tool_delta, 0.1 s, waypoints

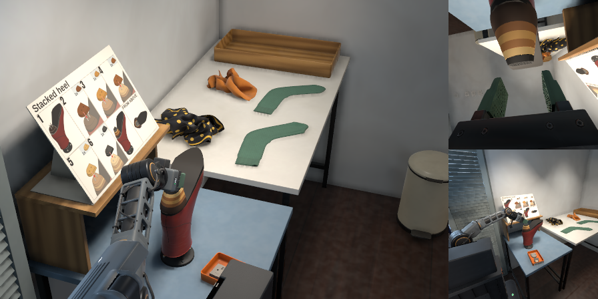R -135 861 1219, 27 57 78, -95 0 32, 54. Base. Camera 1159, 1 53 84, 100 -1 0

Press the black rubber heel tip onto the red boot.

R493494461500500500540 B500500500
